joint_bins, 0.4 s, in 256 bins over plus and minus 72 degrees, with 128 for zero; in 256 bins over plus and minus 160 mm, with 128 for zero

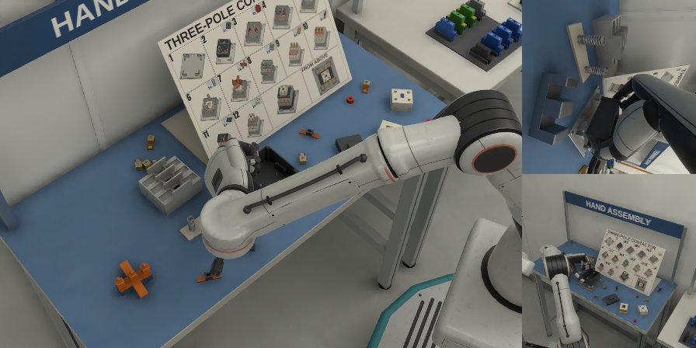R joints -34 30 90 -92 103 22, 600 98 51, -29 -75 -59, 93 -36 -1, 61, tips 21 10 177, 21 121 178, 9 64 89, -14 61 80, -31 59 73. Torso joints 337. Base. Camera 230 835 1115, 28 -55 -79, -89 -45 0

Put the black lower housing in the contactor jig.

128 129 128 128 127 128 85 128 128 128 128 128 128 128 128 128 128 128 128 128 128 128 128 128 128 128
